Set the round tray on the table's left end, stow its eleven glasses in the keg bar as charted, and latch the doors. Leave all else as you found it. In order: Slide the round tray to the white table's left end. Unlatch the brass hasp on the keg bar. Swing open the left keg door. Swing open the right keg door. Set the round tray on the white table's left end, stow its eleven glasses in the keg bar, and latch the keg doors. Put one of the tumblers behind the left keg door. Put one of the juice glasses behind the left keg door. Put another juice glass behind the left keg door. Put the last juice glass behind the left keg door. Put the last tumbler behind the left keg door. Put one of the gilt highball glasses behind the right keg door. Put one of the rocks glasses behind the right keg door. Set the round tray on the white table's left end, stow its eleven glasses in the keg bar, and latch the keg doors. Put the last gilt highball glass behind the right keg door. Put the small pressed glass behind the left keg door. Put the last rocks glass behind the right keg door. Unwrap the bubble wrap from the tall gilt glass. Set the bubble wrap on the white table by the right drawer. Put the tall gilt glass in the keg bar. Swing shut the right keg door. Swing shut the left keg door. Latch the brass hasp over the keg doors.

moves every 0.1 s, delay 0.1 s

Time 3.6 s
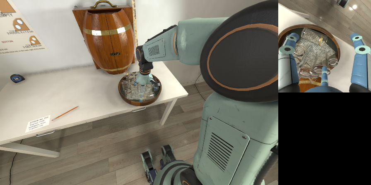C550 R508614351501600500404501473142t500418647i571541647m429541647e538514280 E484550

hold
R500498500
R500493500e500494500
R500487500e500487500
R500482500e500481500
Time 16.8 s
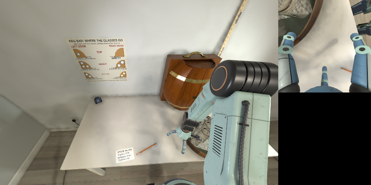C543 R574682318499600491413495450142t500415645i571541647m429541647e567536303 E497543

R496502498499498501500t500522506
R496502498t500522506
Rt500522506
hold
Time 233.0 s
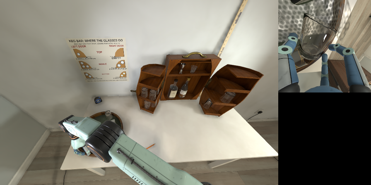C542 R412680300517594469490471405064t500419646i517510647m483510646e471585283 E497543

Rt500510502i494496501
Rt500511501i493496499
Rt500510500
Rt500510499
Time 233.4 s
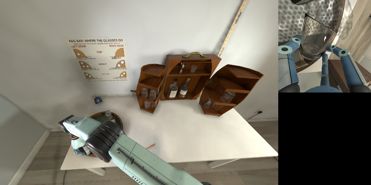C542 R412680300517594469490471405052t500428647i509505648m483511646e471585283 E497543

Rt500513500i498498499
Rt500517500i497497498m497497501
Rt500523500i496495497
Rt500526500i496493496
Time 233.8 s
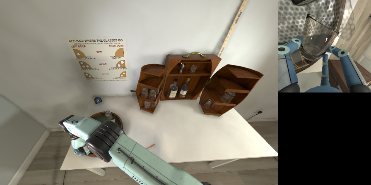C543 R412680300517594469489471405050t500432645i507507647m483513646e471585283 E497543

R501506497t500525500i496490495
Ri496487494
Ri495485494m499496501
R501505496
R501501496
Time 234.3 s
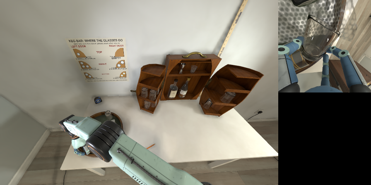C543 R412680300517594469489471405050t500433645i507507647m483514646e471585283 E497543

R501497496
R500491496t500509502
R500486497t500514503i497485495
R500482499
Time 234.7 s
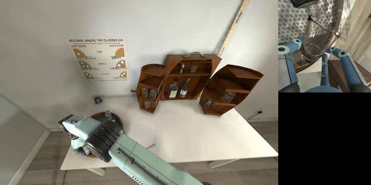C543 R413677299518594470489471405049t500432646i506507646m482511647e472582283 E497543

R500481500t500517503i497489496
R500488500t500521502
R500495500t500524501
hold
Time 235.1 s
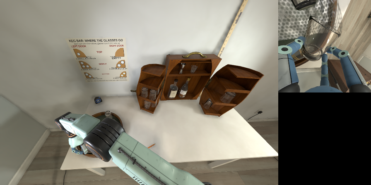C543 R412672299518594470489471405048t500437648i506511648m482511647e473579282 E497543

hold
Rt500503499
Rt500504498m499498500
Rt500505497
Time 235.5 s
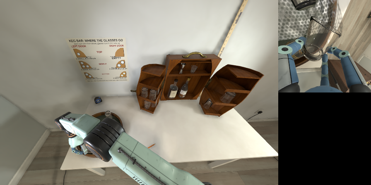C543 R412672299518594470489471405050t500434646i507508647m481511647e473579282 E497543

Rt500512498i497490496
Rt500517500i498492498
Rt500518502i499493498m507497500
Rt500512503i499493498
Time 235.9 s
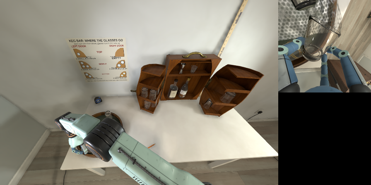C543 R413672299518594470489471405049t500437644i508511648m482510648e473579283 E497543

Rt500509504i499492498m506498500
Rt500509504i498493498m506496500
Rt500509504i498494499m506494500
Rt500512503i498495499m505494499
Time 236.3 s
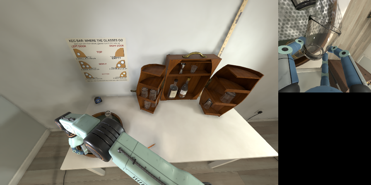C543 R413672299518594470489471405048t500436648i510511649m485511650e473579283 E497543

hold
hold
hold
Rt500501496
Rt500498495i499495499
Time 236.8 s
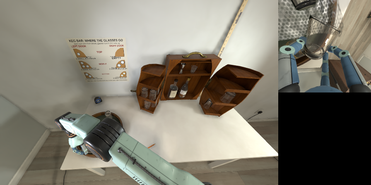C543 R413672299518594470489471405048t500437649i510511650m486511650e473579282 E497543

Rt500498495i499496499
Rt500503496i500498500
Rt500507499i500499500m502497499
Rt500507502
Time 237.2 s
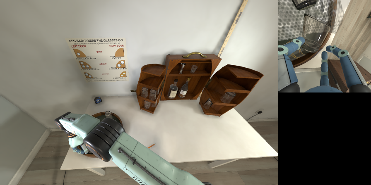C543 R412672299518594470489471405042t500436643i510507649m489505648e473579282 E497543

Rt500503504
hold
Rt500499502
R501498501t500499501
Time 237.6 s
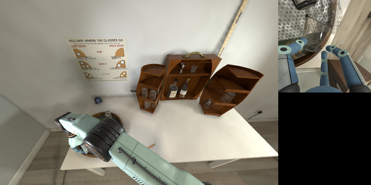C543 R412672299518594470489471405039t500440646i510507649m490504648e473579282 E497543

R506488505500502500500t500497501
R514479511501505500500t500499500
R527477519501508501500t500501500
R538481524502511501500t500502499
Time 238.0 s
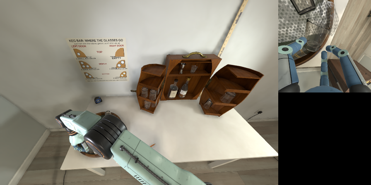C542 R417666303516594470485472405040t500438647i510507649m490504648e478569285 E497543

R544485525503512501500
R549487524503513502500
R551489523504513502500
R551490522505513502500
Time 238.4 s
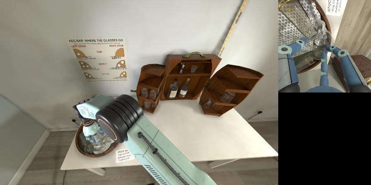C542 R437660313507596471468475409039t500440646i510507649m490504648e493550290 E497543

R551490521505513502500
R552490520506513502500
R552491521507513503500
R551492521508514503500
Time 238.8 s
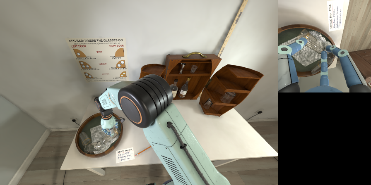C543 R459655322498598479451481415039t500440646i510507649m490504648e510536290 E497543

R551492522509514503500
R551492522510514504500
R551493522511514504500
R551494522511514503500
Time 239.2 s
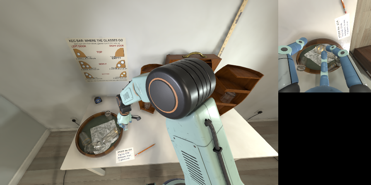C543 R481652332488599494435488425039t500440646i510507649m490504648e525526287 E497543

R551494523512515503500
R550494523513515503500
R551494523514515502500
R551494522514516502500
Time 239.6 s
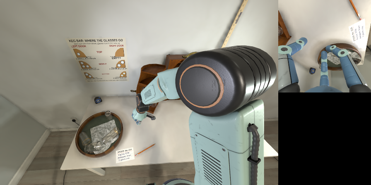C543 R503650343484598515420496440039t500440646i510507649m490504648e537521283 E497543

R551494522515516501500
R551495521515516500500
R550495520515516501500
R552495520515517500500
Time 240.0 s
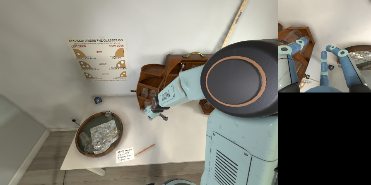C542 R525647352488591539408505461039t500440646i510507649m490504648e544518280 E497543

R554495519515517499500
R556495518515517498500
R555495518515518498500
R553495518515518498500
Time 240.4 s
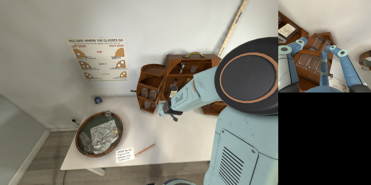C542 R548644361501580560402511487039t500440646i510507649m490504648e550518281 E497543

R552495517514518497500
R552494518514518496500
R551493518515518496500
R551494518515517496500
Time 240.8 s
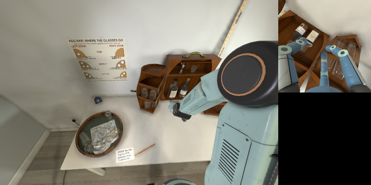C542 R571640369522566572402515516039t500440646i510507649m490504648e555522287 E497543

R550493519515517496500
R551493521515517496500
R550493521515517496500
R550493521516516496500
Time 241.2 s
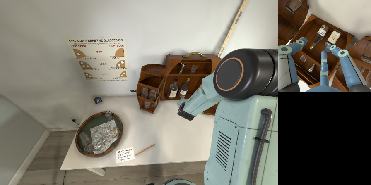C542 R594636377543547577410513542039t500440646i510507649m490504648e560528296 E497543

R550493520517516495500
R550493519517516495500
R551493519518515495500
R552493517518515495500
